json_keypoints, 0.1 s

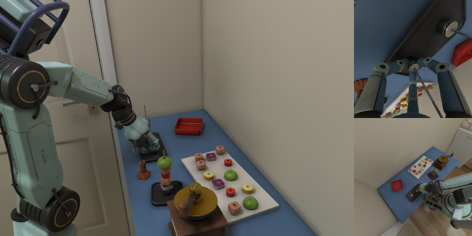R 346 126 34, 45 -2 -89, 89 -5 45, 22, tips 0 -18 146, 17 9 147, -16 9 146. Base. Camera -15 -738 605, 43 79 -44, 86 -51 -5
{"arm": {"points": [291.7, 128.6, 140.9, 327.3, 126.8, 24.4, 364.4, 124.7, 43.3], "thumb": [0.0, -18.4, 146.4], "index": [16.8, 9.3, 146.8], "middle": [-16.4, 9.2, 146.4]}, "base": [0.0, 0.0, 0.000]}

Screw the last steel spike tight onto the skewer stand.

{"arm": {"points": [298.1, 149.7, 140.9, 336.3, 131.5, 27.8, 357.7, 121.2, 39.9], "thumb": [0.0, -8.4, 142.3], "index": [3.1, 0.9, 139.0], "middle": [-3.8, 1.8, 139.8]}}
